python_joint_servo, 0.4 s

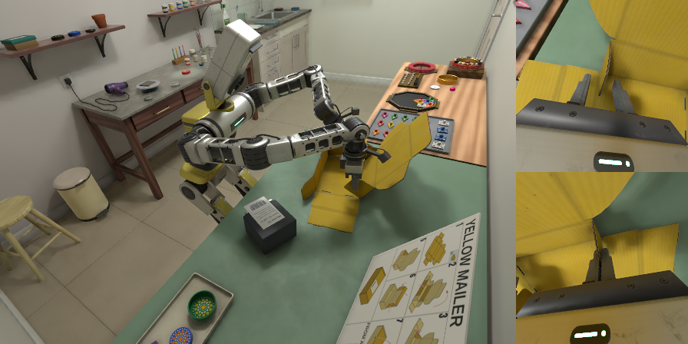R joints 103 10 -96 48 98 -90 32, 603 -89 57, 12 1 -99, 10 -99 0, 2. L joints 106 35 -103 105 60 -74 82, 562 132 50, 66 6 -75, 10 -99 1, 40. Torso joints 234. Base. Camera 680 -802 672, -42 66 -62, 88 47 -10
right.servo_j([1.793, 0.167, -1.675, 0.831, 1.712, -1.567, 0.557])
right.gripper.move(0.002)
left.servo_j([1.852, 0.609, -1.795, 1.827, 1.053, -1.289, 1.433])
left.gripper.move(0.040)
torso.move(0.234)
base.move(0.000, 0.000, 0.000)

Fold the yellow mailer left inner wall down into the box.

right.servo_j([1.805, 0.276, -1.696, 1.072, 1.649, -1.449, 0.698])
right.gripper.move(0.000)
left.servo_j([1.907, 0.673, -1.703, 1.830, 1.266, -1.316, 1.309])
torso.move(0.235)
